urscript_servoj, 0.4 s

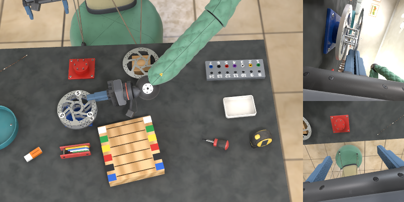R joints 104 58 -87 126 -76 97 -111, 598 -233 1083, 0 0 -100, 0 -100 0, 110. L joints 84 25 -109 84 23 36 145, 834 -150 867, -3 -100 -7, 0 -7 100, 2. Torso joints 597. Camera 1709 -45 2391, -47 6 -88, 18 98 -3
servoj([1.8161, 1.0102, -1.5239, 2.2040, -1.3218, 1.6959, -1.9291]) # right
rq_move(0) # right
servoj([1.4652, 0.4392, -1.9077, 1.4618, 0.4056, 0.6246, 2.5360]) # left
rq_move(251) # left
set_torso([0.597])

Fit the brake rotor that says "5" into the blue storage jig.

servoj([1.4558, 0.4360, -1.9084, 1.4530, 0.4039, 0.6283, 2.5307]) # left
rq_move(223) # left
